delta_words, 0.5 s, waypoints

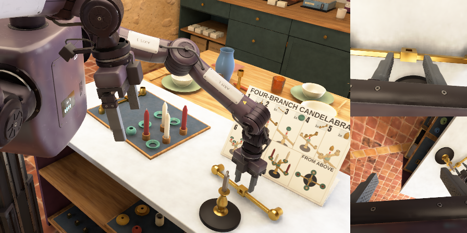R -72 371 590, 19 98 -3, 13 0 99, 110. L 289 814 908, 0 100 0, 62 0 -78, 51. Base. Camera 866, 3 52 85, 100 -6 0

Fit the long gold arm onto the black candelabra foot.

R right 0 L down 13 B500500500
